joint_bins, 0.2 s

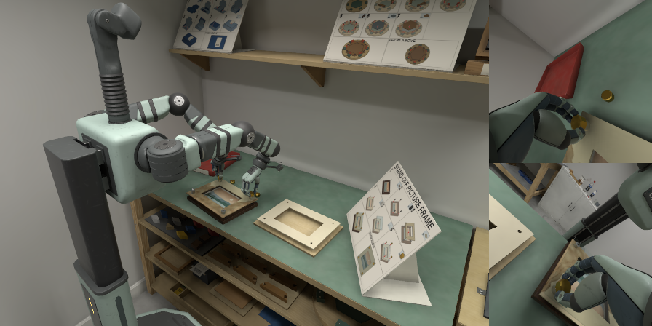R joints 95 0 5 45 -42 -85 -125, 506 -141 930, 0 1 -100, -98 21 0, 19, tips 13 23 104, 20 54 105, 5 55 105, -8 36 47. L joints 105 -18 38 75 72 -10 59, 522 74 931, 0 1 -100, -49 -87 0, 19, tips 12 -24 104, 20 -56 105, 5 -55 105, -9 -36 47. Torso joints 827. Base. Camera -343 -886 1617, 66 61 -43, 68 -74 -1

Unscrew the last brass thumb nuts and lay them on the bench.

126 128 130 125 130 125 127 64 128 121 130 129 131 129 128 131 129 128 128 128 128 128 128 126 128 127 127 63 127 134 130 129 124 129 128 125 129 128 128 128 128 128 128 128
